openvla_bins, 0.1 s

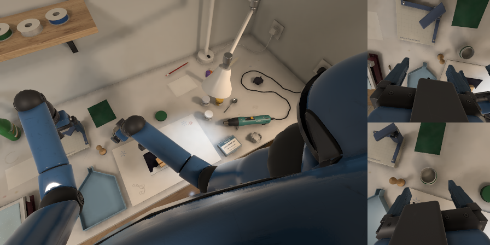R -269 38 877, -46 11 88, 59 -70 40, 94. L -453 51 780, 0 49 87, 89 -40 23, 94. Camera 879, 0 -49 -87

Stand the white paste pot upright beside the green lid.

123 129 136 128 128 128 255 128 128 128 128 128 128 255
